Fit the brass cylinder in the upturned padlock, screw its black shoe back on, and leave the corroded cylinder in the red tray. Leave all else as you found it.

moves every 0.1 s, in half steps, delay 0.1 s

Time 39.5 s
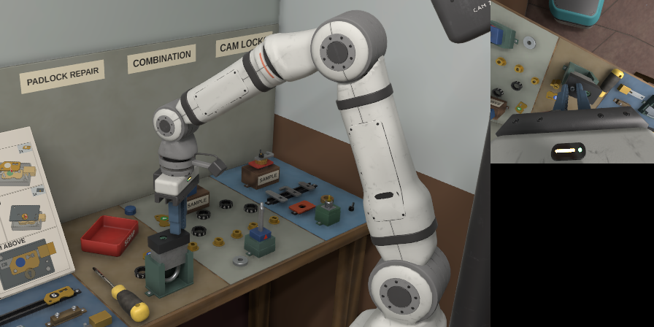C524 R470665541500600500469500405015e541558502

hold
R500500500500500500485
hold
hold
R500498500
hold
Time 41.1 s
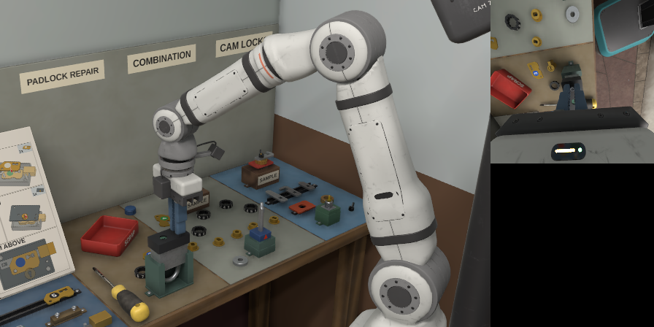C524 R470665541500600500576500435008e541558502

R500498500498390501500
R500498500500390500500
R500498500500390500500
R500498500500390500500
R500498500500390500500
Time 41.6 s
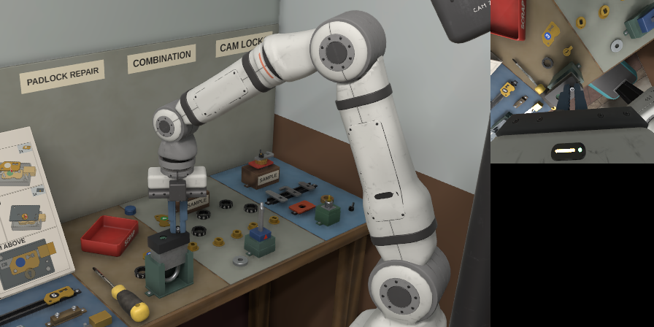C524 R470665541500600500598500522008e541558502

R500496500498390501500
R500496500498390501500
R500494500501388502500
R500494500501388502500
R500494500498390501500
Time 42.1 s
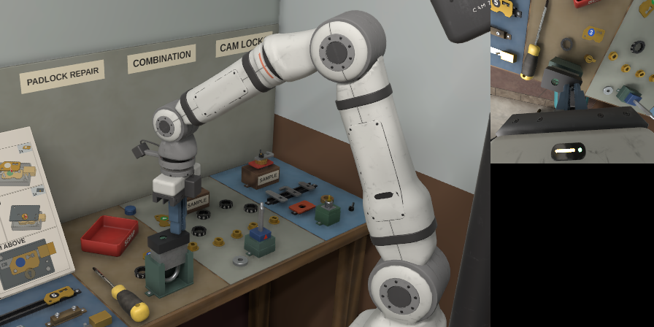C524 R470665541500600501520499598008e541558502

R500494500498390501500
R500494500498394501500
R500494500500412500500
R500496500500436500500
R502496499501464502500
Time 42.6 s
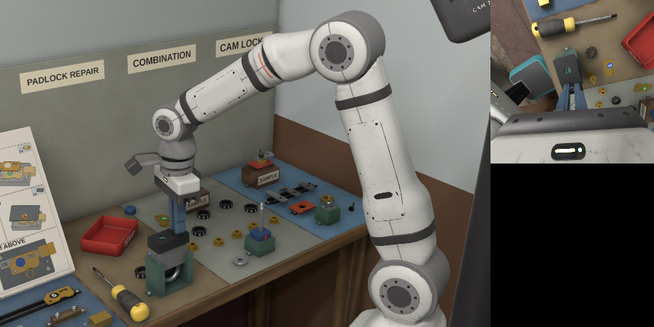C524 R470664541501600500438500579008e540558502

hold
hold
hold
R501496502500472500500
R501496502500442500500
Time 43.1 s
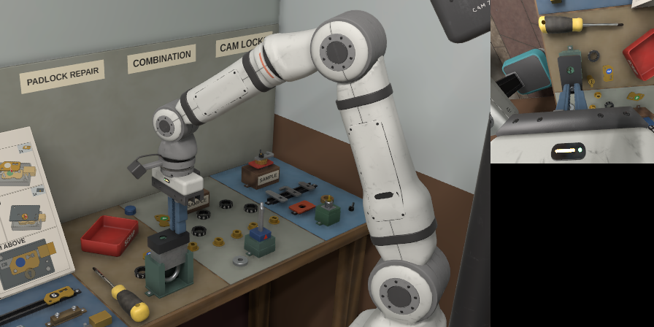C524 R470664541500600500432500574008e541558502

R500496500500418500500
R500496500500400500500
R502498499498392501500
R500500500498390501500
R500500500500390500500
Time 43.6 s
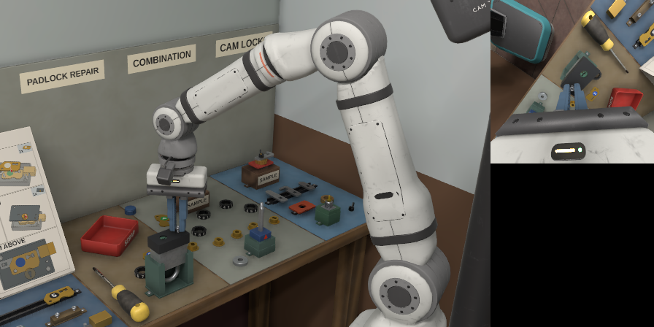C524 R470664541500600500401500486008e541558502

R500500500500392500500
R500500500500408500500
R500500500500428500500
R502500499500460500500
hold
